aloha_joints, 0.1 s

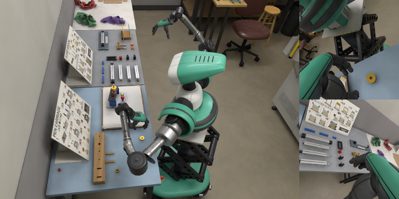R joints 126 93 -71 105 -87 97 -168, 404 -459 329, 0 1 -100, 100 0 0, 96, tips 15 -12 123, 21 106 124, 4 106 125, -13 107 122, -28 104 102. L joints 65 73 -56 132 120 -91 -82, 278 184 68, 0 -1 -100, 77 64 -1, 42, tips 15 -18 124, 24 -76 125, 7 -75 125, -10 -40 66, -21 -39 60. Torso joints 200. Base. Camera -44 1011 1286, 22 -65 -73, -92 -38 6
[1.134, 1.278, -0.984, 2.304, 2.086, -1.592, -1.434, 0.44, 0.015, -0.018, 0.124, 0.024, -0.076, 0.125, 0.007, -0.075, 0.125, -0.010, -0.040, 0.066, -0.021, -0.039, 0.060, 2.191, 1.630, -1.232, 1.836, -1.517, 1.699, -2.927, 1.00, 0.015, -0.012, 0.123, 0.021, 0.106, 0.124, 0.004, 0.106, 0.125, -0.013, 0.107, 0.122, -0.028, 0.104, 0.102, 0.200, 0.000, 0.000, 0.000]

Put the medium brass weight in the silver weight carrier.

[1.109, 1.265, -1.003, 2.317, 2.057, -1.660, -1.556, 0.44, 0.015, -0.017, 0.124, 0.024, -0.076, 0.125, 0.007, -0.075, 0.125, -0.010, -0.040, 0.066, -0.021, -0.039, 0.060, 2.191, 1.631, -1.232, 1.836, -1.517, 1.700, -2.927, 1.00, 0.015, -0.012, 0.123, 0.021, 0.106, 0.124, 0.004, 0.106, 0.125, -0.013, 0.107, 0.122, -0.028, 0.104, 0.102, 0.200, 0.000, 0.000, 0.000]
